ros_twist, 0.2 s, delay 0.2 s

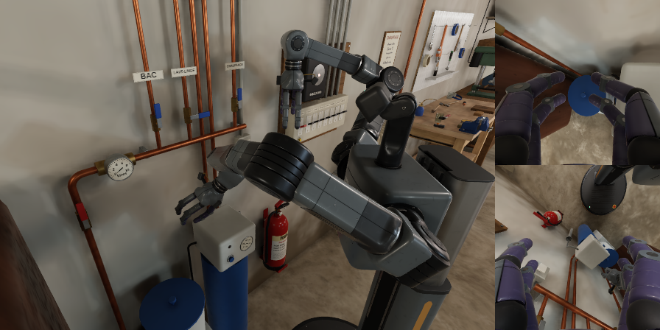R 296 -343 1398, 0 0 -100, 0 100 0, 151, tips 22 -87 176, 22 87 176, -22 87 176, -22 -87 176. L 669 -119 1075, 67 1 -74, -49 -74 -46, 44, tips 22 32 176, 22 -31 176, -22 -31 176, -22 32 176. Camera 394 678 1722, 6 -88 -47, -100 -6 0

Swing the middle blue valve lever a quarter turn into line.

right_twist: {linear: {x: 0.000, y: 0.000, z: 0.000}, angular: {x: 0.00, y: 0.00, z: 0.00}}
right_gripper: {position: 0.151}
right_thumb: {thumb_x: 0.000, thumb_y: 0.000, thumb_z: 0.000}
right_index: {index_x: 0.000, index_y: 0.000, index_z: 0.000}
right_middle: {middle_x: 0.000, middle_y: 0.000, middle_z: 0.000}
right_ring: {ring_x: 0.000, ring_y: 0.000, ring_z: 0.000}
left_twist: {linear: {x: -0.054, y: -0.073, z: 0.155}, angular: {x: 0.19, y: -0.50, z: -0.47}}
left_gripper: {position: 0.044}
left_thumb: {thumb_x: 0.000, thumb_y: 0.000, thumb_z: 0.000}
left_index: {index_x: 0.000, index_y: 0.000, index_z: 0.000}
left_middle: {middle_x: 0.000, middle_y: 0.000, middle_z: 0.000}
left_ring: {ring_x: 0.000, ring_y: 0.000, ring_z: 0.000}
